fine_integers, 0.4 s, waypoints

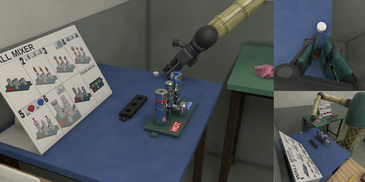R 913 -179 886, 65 3 -76, 4 -100 0, 16. Camera 335 876 1390, 52 -73 -45, -82 -58 -1
91336,-17949,88556,-29315,-650,-10880,1634

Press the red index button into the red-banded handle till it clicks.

86757,-7717,98841,-28768,-2435,-10780,36
